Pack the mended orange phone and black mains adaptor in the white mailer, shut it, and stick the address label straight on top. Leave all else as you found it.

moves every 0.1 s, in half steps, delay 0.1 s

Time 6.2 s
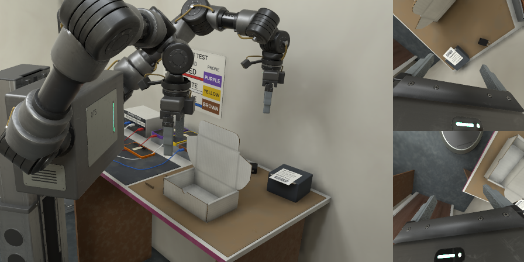C521 R495593481500600500511500599110e472515423 L562593575500600500511500599110e499524599

B501499580
B501499579
B501499576
B501499572
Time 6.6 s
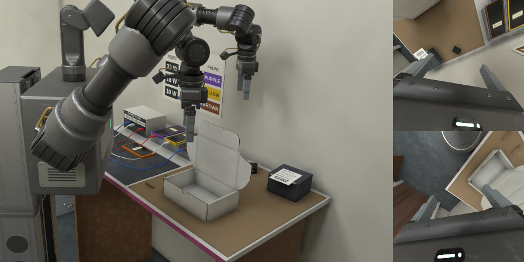C521 R503593506500600500484500599110e493515442 L542593615500600500484500599110e477524618

B501498567
B501498563
B501498557
B501498551
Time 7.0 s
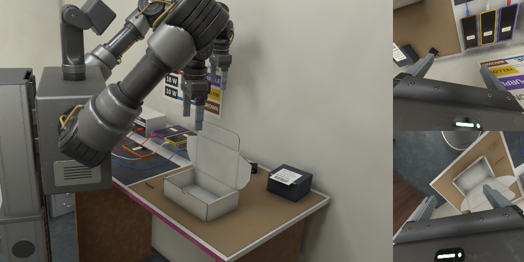C521 R504593522500600500467500594110e507515460 L523592637500600500467500594110e457524630

B502498546
L500500498 B502498538
R502500498 B501498532
B501498526
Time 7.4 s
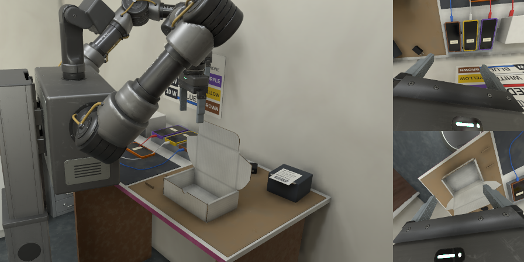C521 R502593535500600500455500589110e514515473 L506593651500600500455500589110e442524635

L500498498 B501498516
R500500496 L504498498 B501498510
hold
R502500498
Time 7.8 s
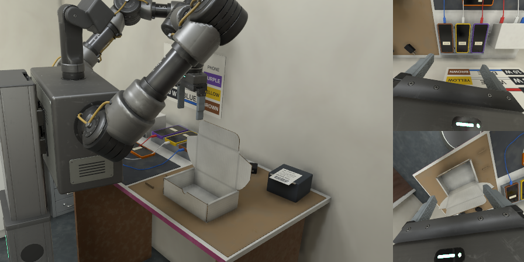C521 R502592539500600500451500587110e515515476 L501592655500600500451500587110e439524636

hold
hold
L498500500
hold
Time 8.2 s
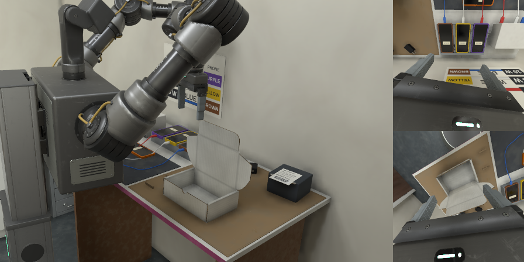C521 R502592539500600500451500587110e515515476 L501592655500600500451500587110e439524636

hold
R513496510502508500500 L489512495500508500500 B500500500
R525492523504518501495 L477528493500516500500
R537488536506528501500 L465544492500524500500
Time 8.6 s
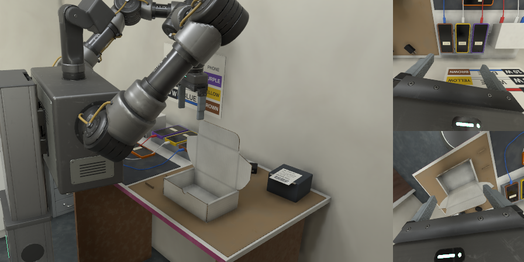C521 R505592541500600501456499590110e516515477 L499595654500600500455500590110e436524639

R546484545508534501492 L456554489500532500497
R555482550508538501500e490494519 L452560486500536500500
R557482549508538501497e485490522 L452560486498536500495
R557482549510538501500e491496525 L452560484498536500500
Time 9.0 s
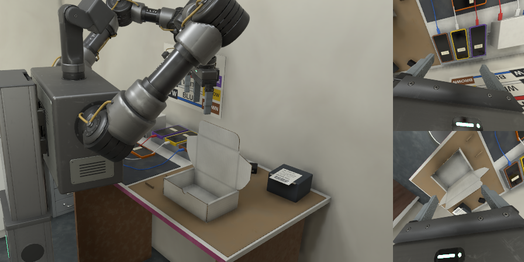C521 R514589550499600506477494597099e515515482 L491606652500600500475500597105e427527649

R557482549510538501497e501504528 L450560484500536500500
R556484547510538501500 L450562484500536500500e465532545
R554488546508538501497 L452562486500536500500e470546548
R550498544508538501500 L452560488500536500500e473544542
